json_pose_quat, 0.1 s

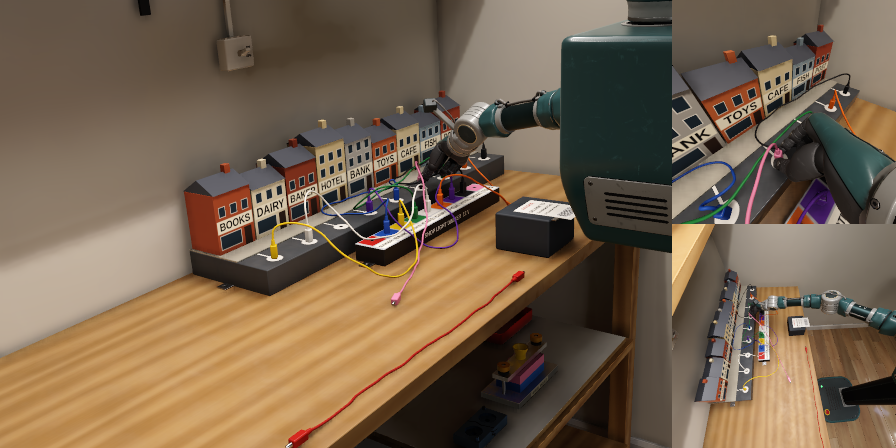R 729 -546 72, 55 25 -80, 44 -90 2, 0, tips 15 37 125, 17 56 127, 7 45 63, -10 43 56, -22 42 51. Base. Camera -221 846 550, 62 -71 -32, -77 -64 -8
{"arm": {"position": [0.729, -0.546, 0.072], "rotation": [0.064, -0.923, -0.218, -0.311], "gripper": 0.000, "thumb": [0.015, 0.037, 0.125], "index": [0.017, 0.056, 0.127], "middle": [0.007, 0.045, 0.063], "ring": [-0.010, 0.043, 0.056], "little": [-0.022, 0.042, 0.051]}, "base": [0.000, 0.000, 0.000]}

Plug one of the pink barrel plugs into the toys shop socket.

{"arm": {"position": [0.727, -0.543, 0.061], "rotation": [0.041, -0.938, -0.145, -0.311], "gripper": 0.001, "thumb": [0.020, 0.076, 0.104], "index": [0.024, 0.016, 0.103], "little": [-0.021, 0.042, 0.051]}}
